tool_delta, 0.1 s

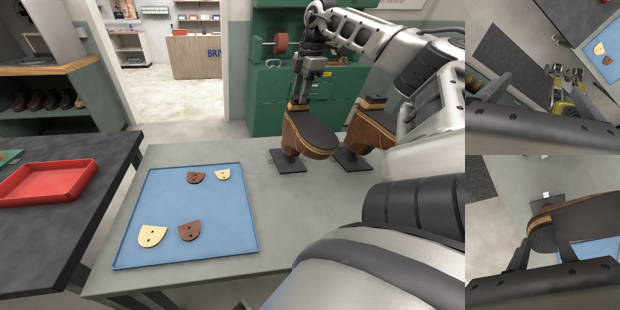R 222 207 551, 0 100 0, 12 0 -99, 45. L -423 48 -67, 0 100 0, 79 0 61, 110. Base. Head -38 40. Camera 1247, 0 64 77, 100 0 0

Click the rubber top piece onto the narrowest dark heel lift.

R500500501500500500512 L500500500 B500500500 E500500
